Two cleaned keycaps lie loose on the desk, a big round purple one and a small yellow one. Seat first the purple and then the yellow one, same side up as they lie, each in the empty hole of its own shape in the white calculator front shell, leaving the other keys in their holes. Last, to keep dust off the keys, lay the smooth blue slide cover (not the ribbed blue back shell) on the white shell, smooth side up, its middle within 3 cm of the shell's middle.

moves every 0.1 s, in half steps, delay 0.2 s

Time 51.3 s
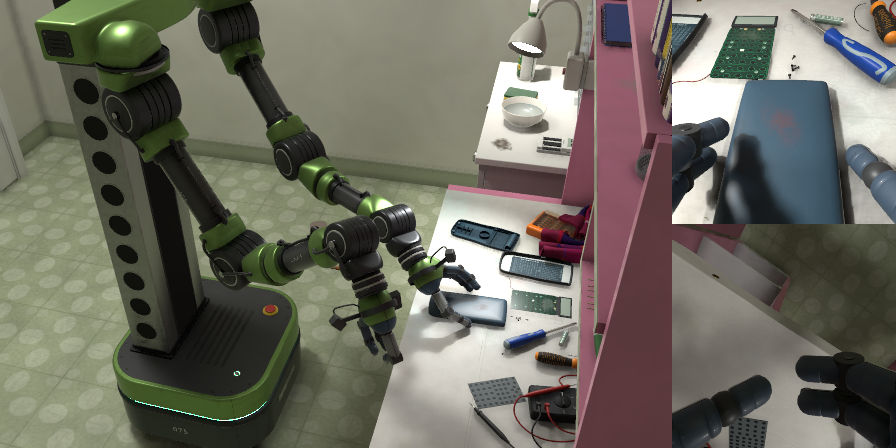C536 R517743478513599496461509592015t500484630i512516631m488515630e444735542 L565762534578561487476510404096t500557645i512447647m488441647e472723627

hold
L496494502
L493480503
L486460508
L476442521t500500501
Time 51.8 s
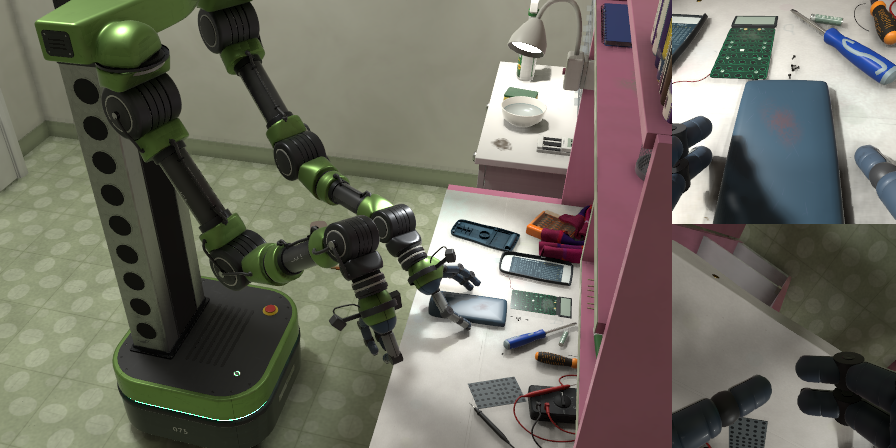C536 R517743478513599496461509592015t500484630i512516631m488515630e444735542 L565762534578561487476510404100t500559645i512442647m488441647e472723627

L466432538
L457436558
L454444570
L453454573500498500500
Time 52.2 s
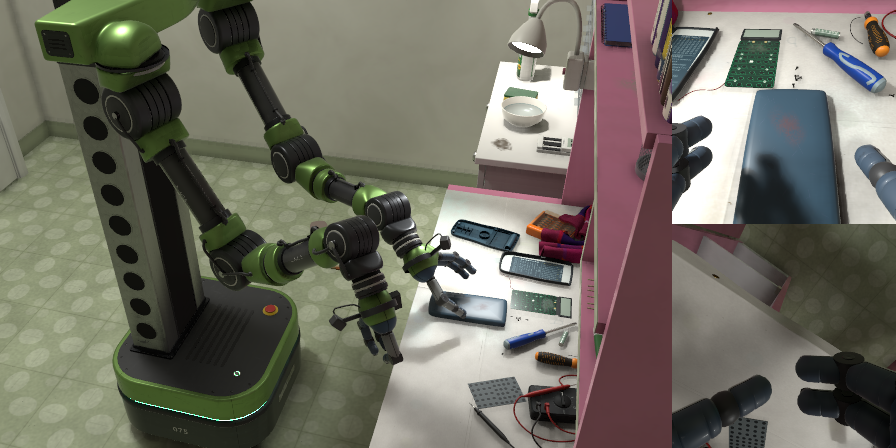C536 R517743478513599496461509592015t500484630i512516631m488515630e444735542 L560752538578561487475510404101t500560646i512442647m488442647e468729632

L458458568
L464464557
L471470549
L475476539
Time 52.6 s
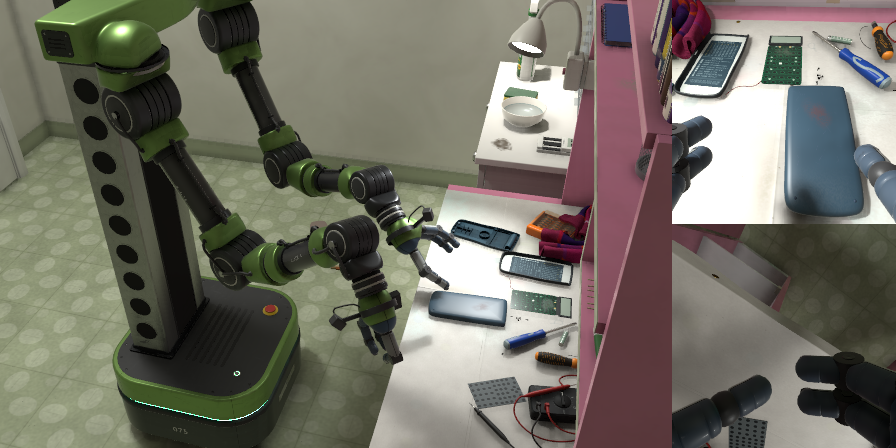C536 R517743478513599496461509592015t500484630i512516631m488515630e444735542 L552744550578561487476510404100t500560646i512442647m488442647e462737640

L481482532
L487488521
L494494511
hold
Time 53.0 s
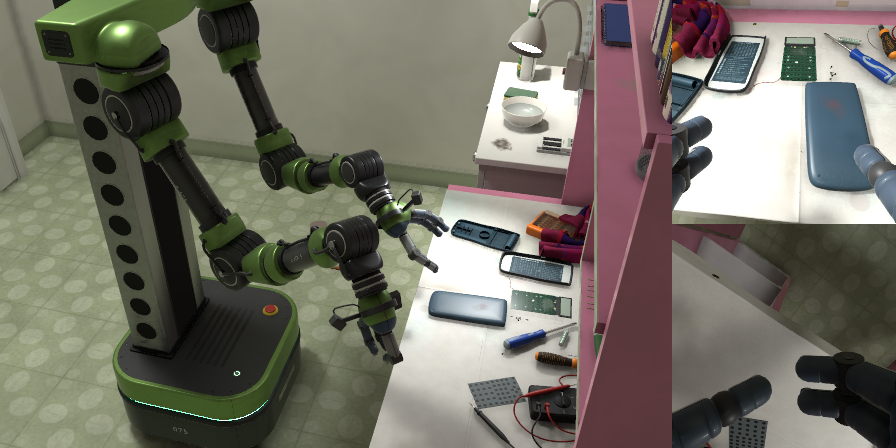C536 R517743478513599496461509592015t500484630i512516631m488515630e444734542 L548740557578561487476510403100t500560646i512442647m488442647e460740643

hold
hold
hold
hold
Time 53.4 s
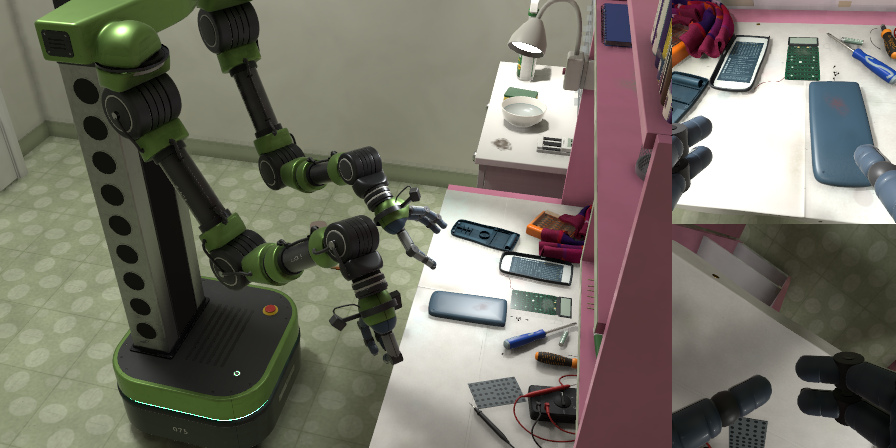C536 R517743478513599496461509592015t500484630i512516631m488515630e444735542 L548740558578561487476510403100t500560646i512442647m488442647e460740643

hold
hold
hold
hold
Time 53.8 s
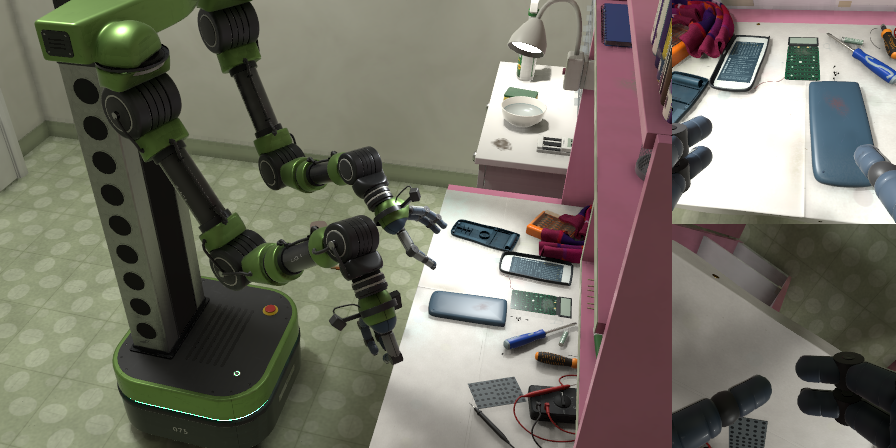C536 R517743478513599496461509592015t500484630i512516631m488515630e444735542 L548740558578561487476510403100t500560646i512442647m488442647e460740643

hold
hold
hold
hold
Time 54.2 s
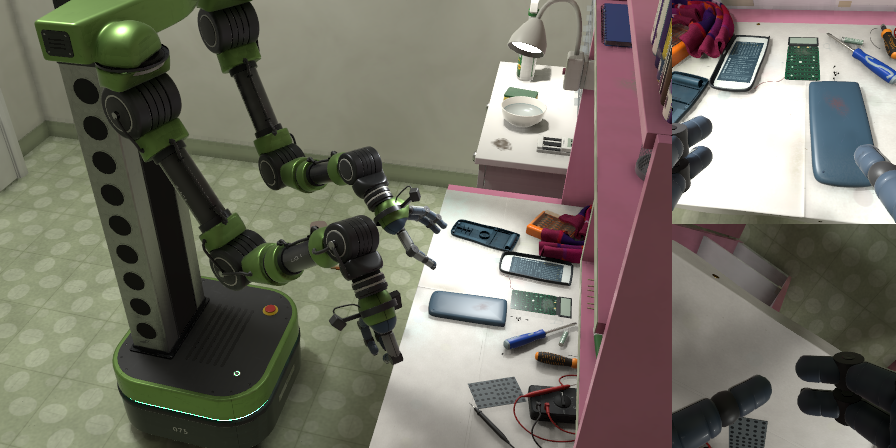C536 R517743478513599496461509592015t500484630i512516631m488515630e444735542 L548740558578561487476510403100t500560646i512442647m488442647e460740643

done
